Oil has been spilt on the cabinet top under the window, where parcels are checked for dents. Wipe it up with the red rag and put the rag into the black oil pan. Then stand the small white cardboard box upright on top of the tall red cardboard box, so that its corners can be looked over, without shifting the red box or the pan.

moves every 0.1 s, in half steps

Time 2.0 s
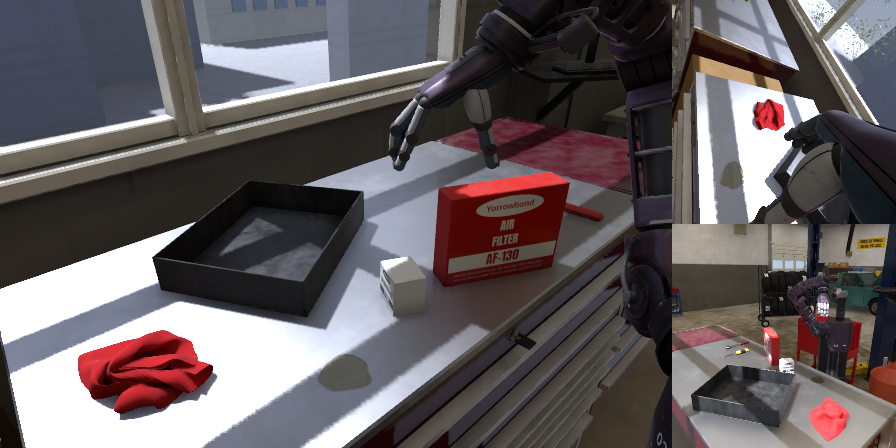C528 R529543367500600500400500510081t513490603i518589604m503590605r489590602l476588586e603524402

R500500496
R500504496
R500518496e500518502
R500534498e500536502
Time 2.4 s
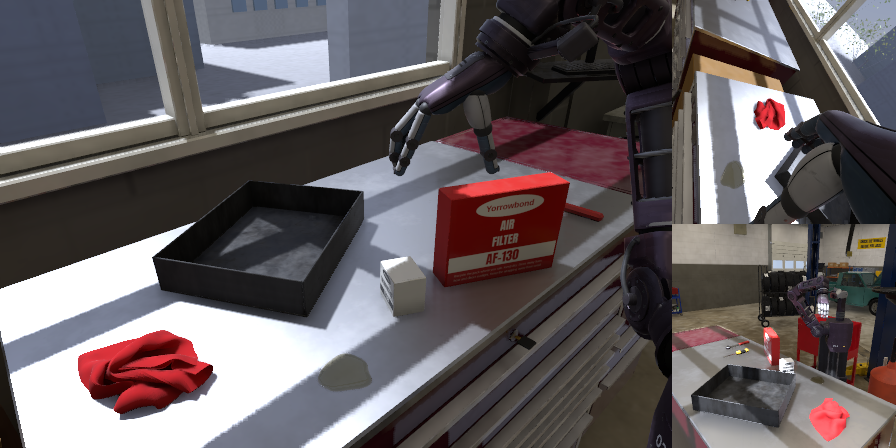C528 R529546367500600500400500510081t513490603i518589604m503590605r489590602l476588586e603525403

R498550498e500548502
R498556498e502550504
R498552498e500548504
R500544496e500546502
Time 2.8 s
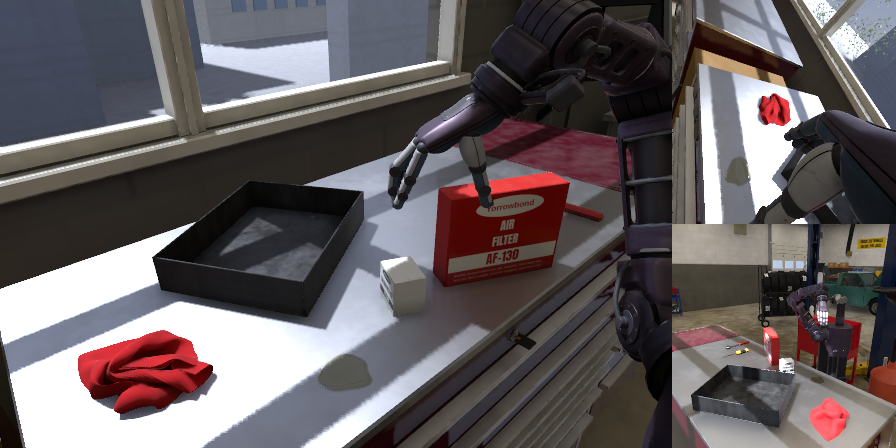C528 R529556367500600500400500510081t513490603i518589604m503590605r489590602l476588586e603534403

R500542496e500544500
R500542496e500544500
R500532498e500542496
Re500526498
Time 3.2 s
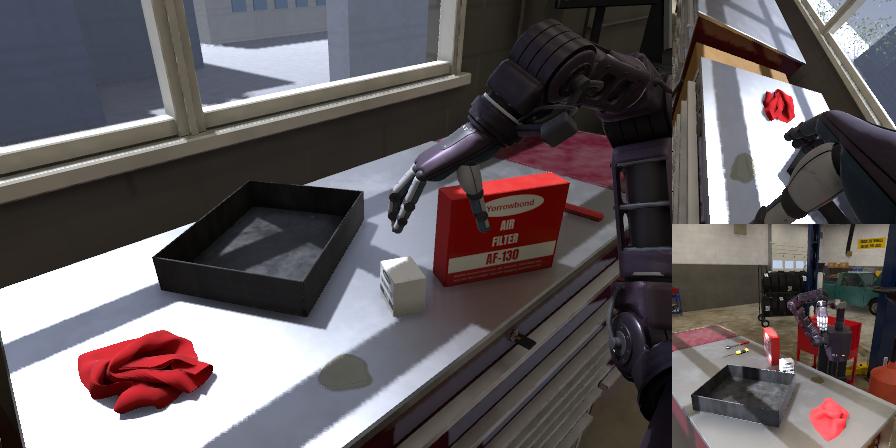C528 R529564367500600500400500510081t513490603i518589604m503590605r489590602l476588586e603543403

hold
hold
hold
hold
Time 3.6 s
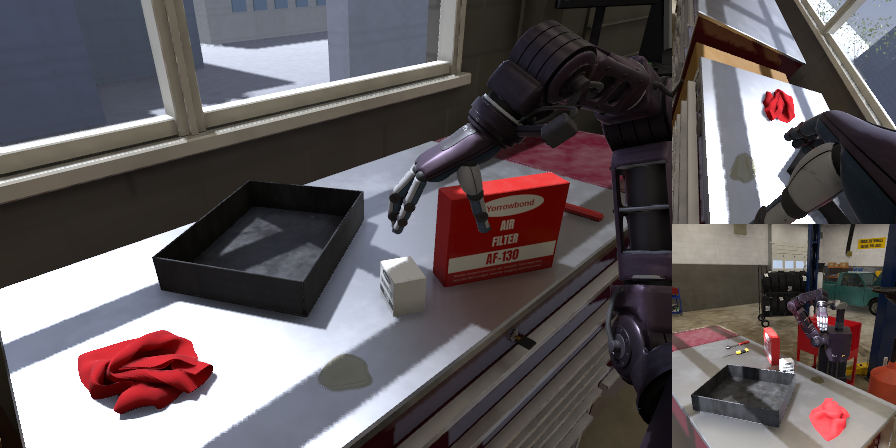C528 R529563367500600500400500510081t513490603i518589604m503590605r489590602l476588586e603544402

R484510497496502502500
R466518499490502505500
R440532502482504507500
R418544504475506510500
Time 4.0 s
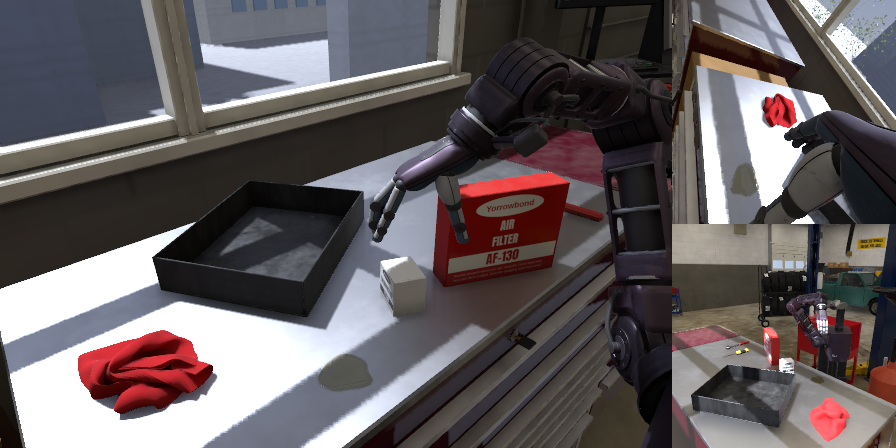C528 R521568367496600492401497512081t513490603i518589604m503590605r489590602l476588586e600545404

R404554507471508512500e441532537
R398556506469510512500e435538537
R396560506469510512500
R398560504471508512500
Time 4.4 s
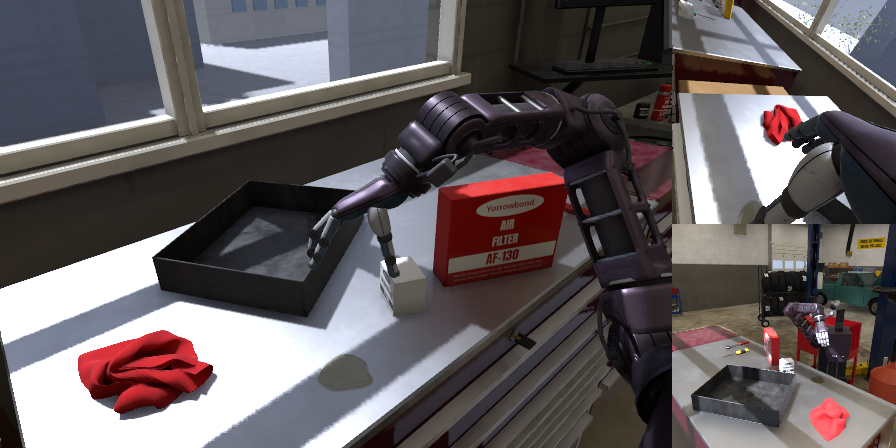C528 R501579368488595472402493519081t513490603i518589604m503590605r489590602l476588586e588551410

R400562503473508512500
R402564503475510512500
R402566503477510510500
R402566501479508508500e424544506
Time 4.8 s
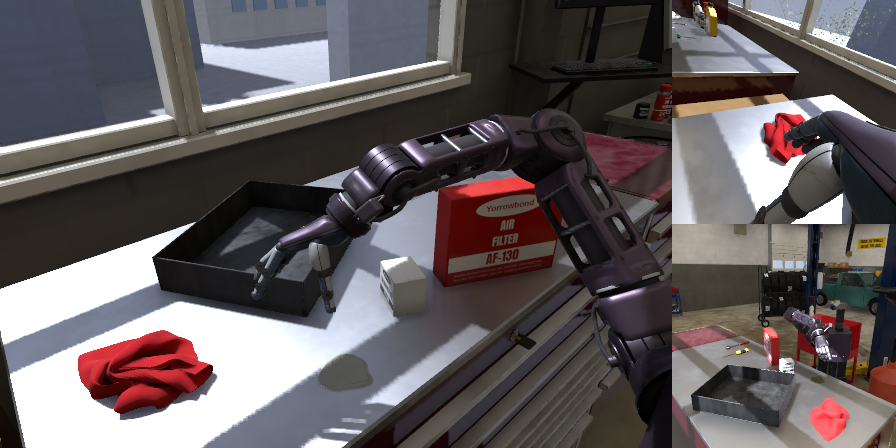C528 R481591369481588457404491526081t513490603i518589604m503590605r489590602l476588586e575556410

R404568501480508505500e420550502
R404572501480508505500
R406572501482508505500
R410572501484508503500
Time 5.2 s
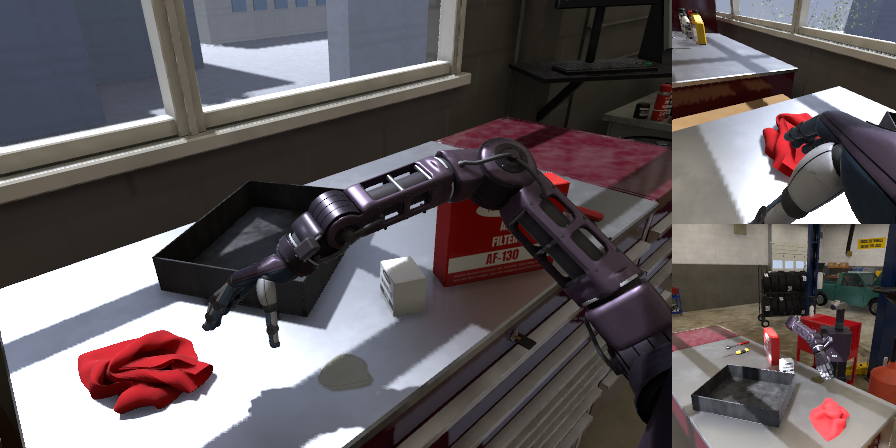C528 R462605369476582448405493531081t513490603i518589604m503590605r489590602l476588586e559566409

R420572500486508503500
R434572501488506503500
R454570499
R472568500496502502500
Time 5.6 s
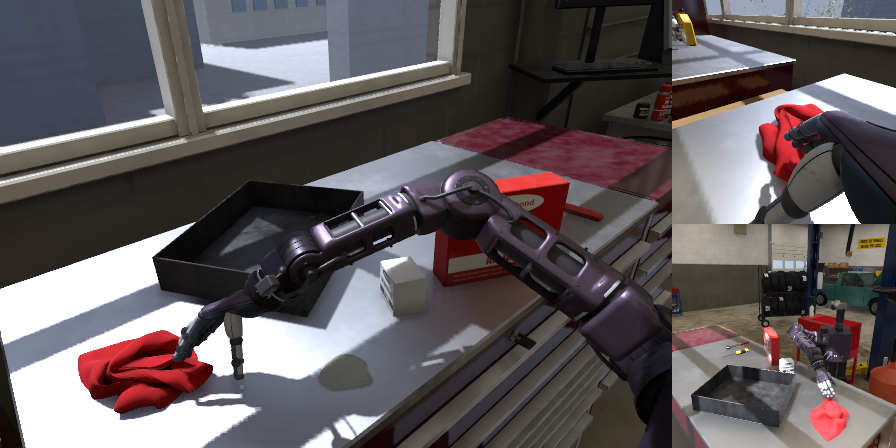C528 R449620370474578443406494534081t513490603i518589604m503590605r489590602l476588586e548576406

R490562497
R508554495500502502500
R534532493
R558512492e532446498
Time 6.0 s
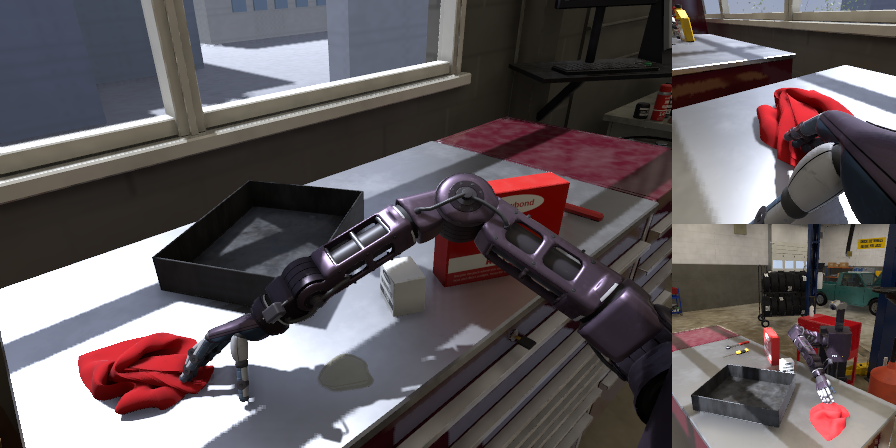C528 R452628369473578443407493535081t513490603i518589604m503590605r490591602l477588586e546577405

R572502491e540442501
R577502488500500498500e546466521
R577502486r499498501e550502552
R573500489e551520562
